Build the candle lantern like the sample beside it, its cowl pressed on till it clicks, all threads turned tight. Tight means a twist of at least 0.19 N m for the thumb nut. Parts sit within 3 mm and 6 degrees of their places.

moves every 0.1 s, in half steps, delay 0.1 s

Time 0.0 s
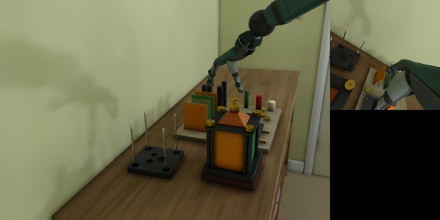C523 R546587493501600501428500569096t515488623i521606624m504606625e627499418

hold
R500494500
R500480500e500482500
R500464500e500464500
R500452500e500454500
R500450500e502454499
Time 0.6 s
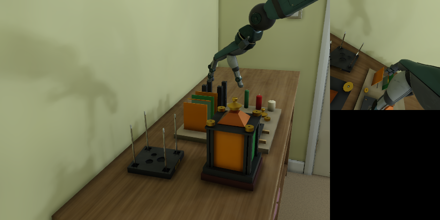C523 R546580492501600501428500569096t515488623i521606624m504606625e627493418

R500450500e502456499
R500462500e498458501
R500478500e497468502
hold
hold
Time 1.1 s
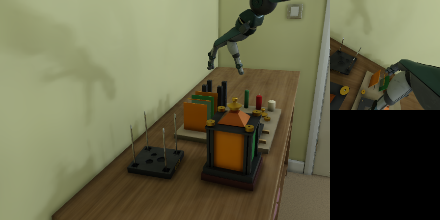C523 R546572493501600501428500569096t515488623i521606624m504606625e627484418

hold
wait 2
Rm500498500
Ri498500500m500481499
Ri496500500m500456485
Ri495500500m501444462
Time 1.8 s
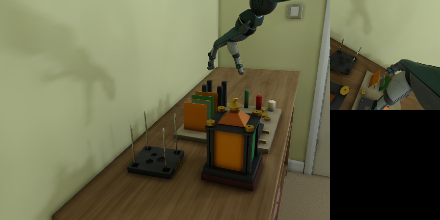C523 R546572492501600501428500569096t515488623i520606624m504595625e627485418

Rm502457456
Ri498500500m502481467
Rm501495486
Rm501498493
Rt500501500i499499500m500500495
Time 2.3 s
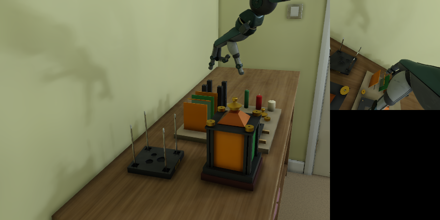C523 R546572492501600501428500569072t515488623i516605624m506544579e627485418

R509500508500502500500t500511501i499489501
R521500521500506500500t500514501
R539510541500510500500t500515501i500485501
R554528557500514500500t500513500i500487500
R563542565500516500500t500513500i500487500
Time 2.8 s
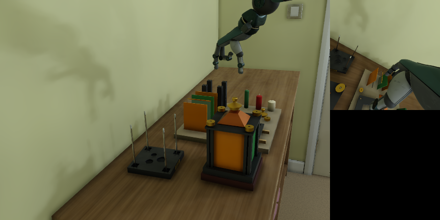C523 R551574498501600500432500573050t515503624i515591625m506544574e628485421

R567544567500518500500t500503500i500499500
R569544568500518500500t500513499i501489499m500500499
R569544571500518500500t500504500i500496500m500499500
R569546571500516500500
R568546569501516502500t500509499i500490499m500500499
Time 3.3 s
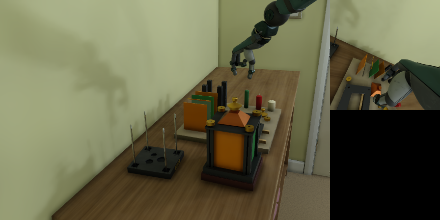C523 R568586516501600500444501583029t515516624i515577625m506544574e630491431

R569544568501516502500t500499500i500501500m500500501
R569544568500516500500i500502500
R568544569500516500500m500500501
R568544569500516500500
R568544569503514500500
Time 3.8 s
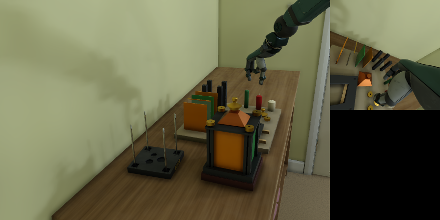C523 R585598534500600499457501590030t515515624i515578625m506543575e633499443

R569546568503514500500
R569546568500514500500
R569544568500514500500
R567544567501514502500
R564542564503512500500
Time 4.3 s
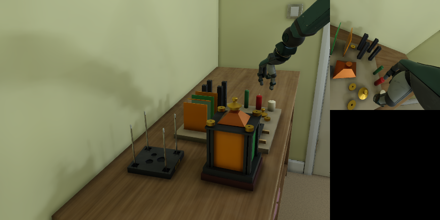C523 R602609552500600499470501595031t515515624i515578625m506543574e638512455

R549542548502510499500
R531540527
R514530512
hold
hold
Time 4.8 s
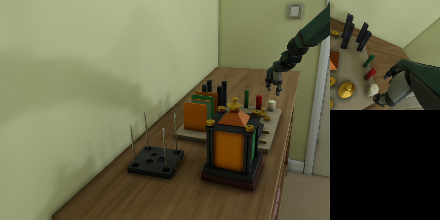C523 R611619561500600500475500597031t515515624i515578625m506543574e640521461

hold
hold
R500516503500502500500
R496530505
R496536505
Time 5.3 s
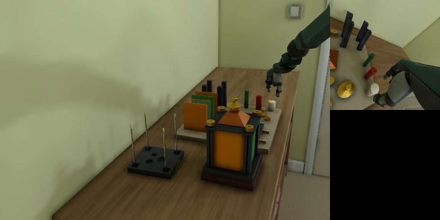C523 R611622561500600500476500597031t515515624i515578625m506543574e640523462

R498532504500500500500
R500530500
R500528500
R500524500
R500522500
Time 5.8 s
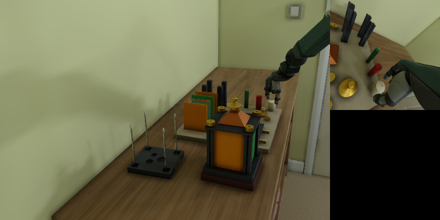C523 R611630562500600500476500597031t515515624i515578625m506543574e640528464

R500514500
hold
hold
Rt500507500i500494500
Rt500513500i500488500
hold
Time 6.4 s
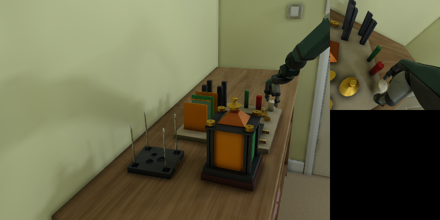C523 R611632562500600500476500597023t515520624i515573625m506543574e640529464

Rt500504500i500495500
Rt500502499i500497499m500500499
Rt500506498i501493498m500500497
Rt500509498i501491498
Rt501509498m500500497
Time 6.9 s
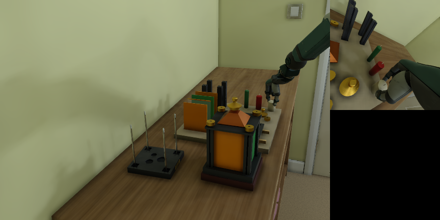C523 R611632562500600500476500597015t515526624i515568625m506543572e640529464

Rm500500497
Rt501509498i501491498m500500497
Rm500500497
R500496500m500500497
R500478500
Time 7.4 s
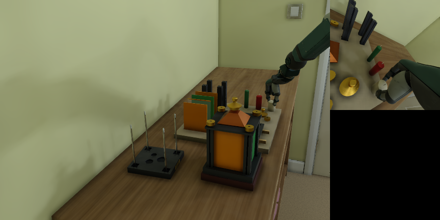C523 R611632562500600500476500597015t515526624i515568625m506543568e640529464

R500454500m500500497
R500434500
R499424498
R500420497m500501498
R502418499
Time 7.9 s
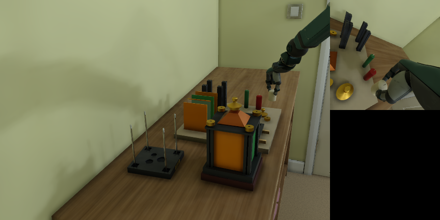C523 R611615562500600500476500597015t515526624i515567625m506544564e640519460

R501420502
R500424500
R500438500
R500454500
R500476500
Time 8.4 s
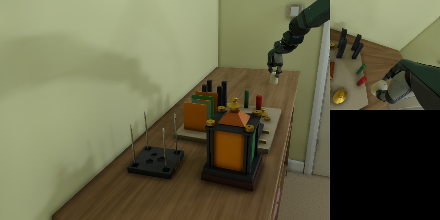C523 R611598562500600500476500597015t515526624i515567625m506545563e642511456

hold
R500500500
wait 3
B501500503
B503500511
B507500523
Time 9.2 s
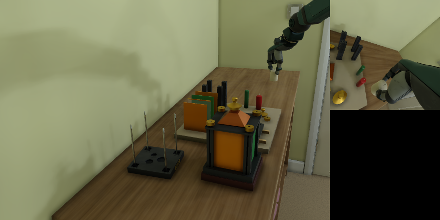C523 R609597561500600500475500597015t515526624i515567625m506545563e640511455

R496500498 B511500536
B515501548
R497500500 B517501558
R497498500 B520501565
B522501571
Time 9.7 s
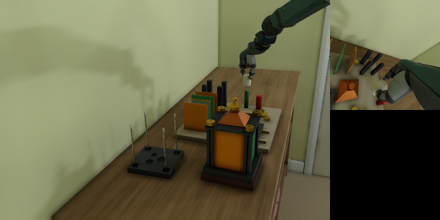C523 R569597547500600500458500591015t515526624i515567625m506545563e620511448

R499500498 B523502577
B524502580
B524502580
B524502578
B523502575
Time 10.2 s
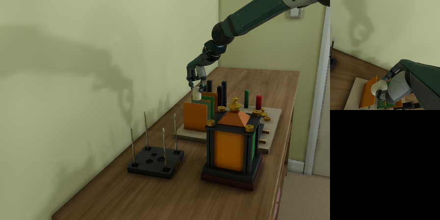C523 R514597510500600500433500575015t515526624i515567625m506545563e591511431

B521502568
B519501560
B516501552
R501498502 B513501542
B509501532
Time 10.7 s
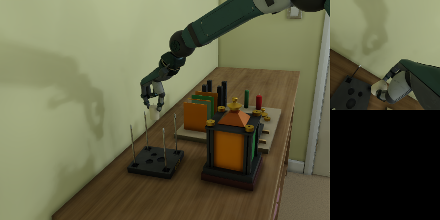C523 R482597474500600500419500559015t515526624i515567625m506545563e574511412

B506501519
R501500502
R501500502
hold
hold
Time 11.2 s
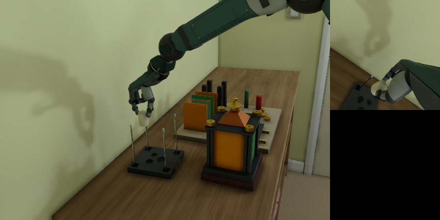C523 R478597469500600500417500556015t515526624i515567625m506545563e571511409

hold
R510482503 B500500500
R523470507500502500500
R547480512500506500500
R559506515499508498500
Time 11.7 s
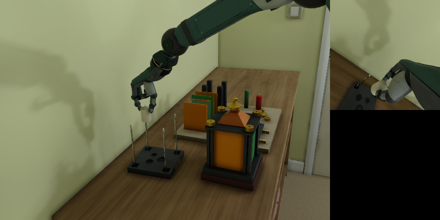C523 R483593470500600500418500558015t515526624i515567625m506545563e575506409

R548524514
R526530508
R510522503
hold
R501500502500500500500
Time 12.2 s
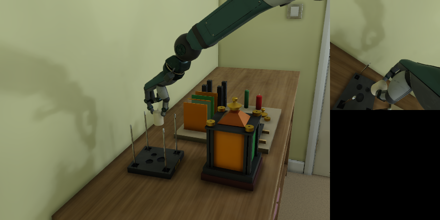C523 R489598472501600500420501560015t515526624i515567625m506545563e577505410

hold
hold
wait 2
R500516500
R500536500
R500556500
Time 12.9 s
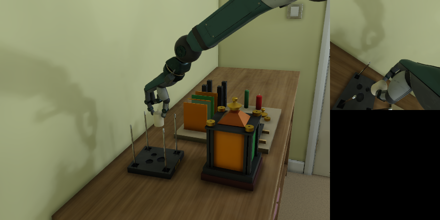C523 R489602472501600500420501560015t515526624i515567625m506545563e576506411

R500568500
R502574499
R502576499
R500574500
R500570500
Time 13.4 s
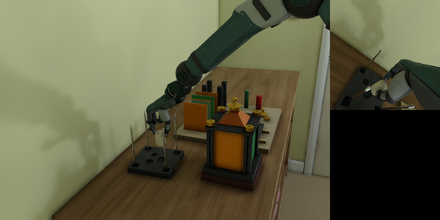C523 R489621472501600500420501560015t515526624i515567625m506545563e571516414

R500558500
R500542500
R500522500
hold
hold
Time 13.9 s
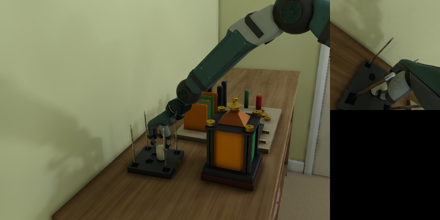C523 R489630472501600500420501560015t515526624i515567625m506545563e569522416

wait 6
R500502500
R501506502501500502500
R501508502
R503510500
R502510499
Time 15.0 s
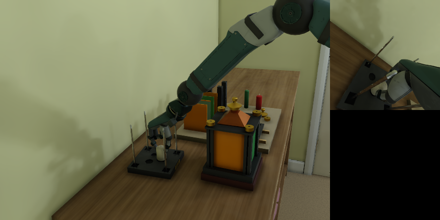C523 R489631472500600500420500560015t515526624i515567625m506545563e569522416

R502512499
R500508500
hold
R500500500
hold
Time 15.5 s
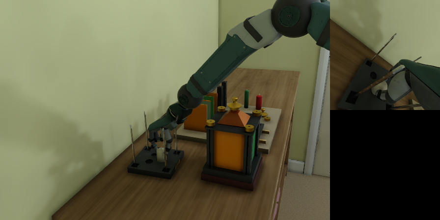C523 R489633472500600500420500560015t515526624i515568625m506545563e568523417

hold
Rt501504499i501495499
Rt500501500i500499500
Rt500498500i500502500
Rt500496500i500504500
Rt500492500i500508500m500499503
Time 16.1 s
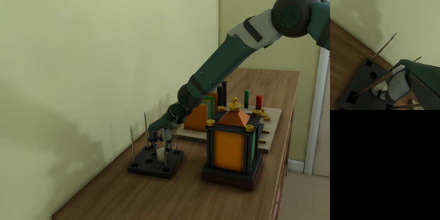C523 R489633472500600500420500560018t515524624i515570625m506545563e568524417

Rm500500506
Rm500499507
Rm500500506
R500486500m500500505
R500462500
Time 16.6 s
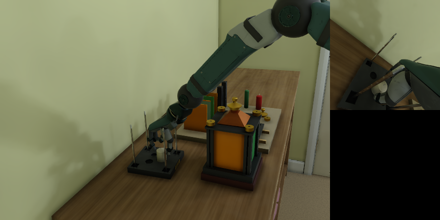C523 R489632472500600500420500560028t515517624i515577625m506544572e569523416

R502436499m500500502
R502420499m500500501
R499412498
R499412498
R500412500
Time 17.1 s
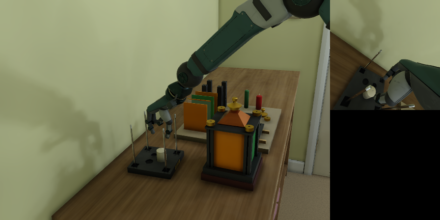C523 R489612472500600501420500560028t515517624i515577625m506544574e573511413

R500412500
R500422500498504501500t500502500i500498500
R500442500494512505500t500507500i500494500m500500498
R501464502490518507500t500502500i500498500m500500501
R501484502490516507500t500499500m500500501
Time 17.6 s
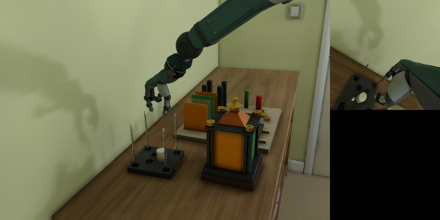C523 R489595472497600497425500566022t515521624i515573625m506544573e578503409

R501494502494512505500t500497500i500502500
hold
hold
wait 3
B500500503
B500500513
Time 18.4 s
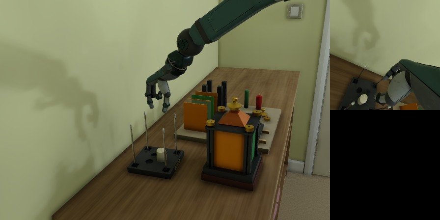C523 R489594472494600494428500569026t515518624i515575625m506544574e579503409

B500500527
R498500497 B500500542
B500500554
B500500564
R502500499 B500500571
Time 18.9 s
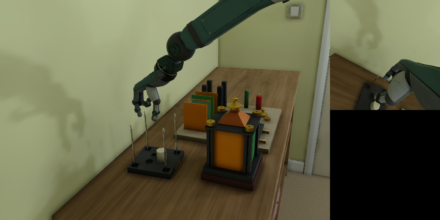C523 R478594450495600493419500559026t515518624i515575625m506544574e574503398

B500500576
R499498498 B500500576
B500500575
R500500500500500500500 B500500569
B500500562
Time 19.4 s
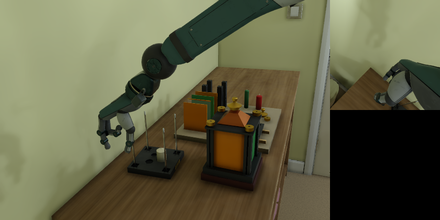C523 R464594402497600492406500535026t515518624i515575625m506544574e571503379

B500500552
B500500540
R501500502 B500500526
B499500512
R500500503 B494500502
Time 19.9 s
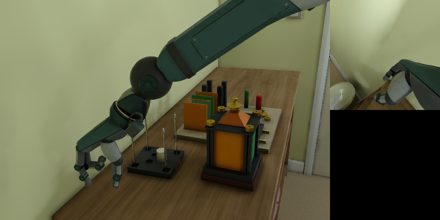C523 R463594375498600492402500520026t515518624i515575625m506544574e571503370

B485500499
B472500499
B460500500
B451500500
R501498502 B443500500
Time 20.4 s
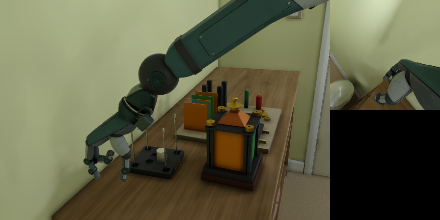C523 R468594387498600492402500521026t515518624i515575625m506544574e578503384

B437500500
B433500500
B433500500
B434500500
B438500500
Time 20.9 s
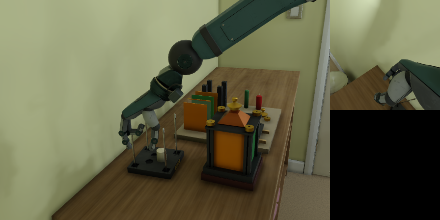C523 R483594418498600492402500521026t515518624i515575625m506544574e593503415

B444500500
B452500500
B462500500
B473500500
B486500500
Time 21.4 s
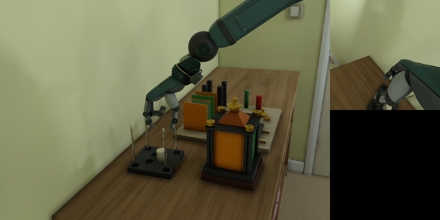C523 R494594441498600492402500521026t515518624i515575625m506544574e603503436

B496500498
B500500491
B501500481
B500500471
R500500503 B500500462
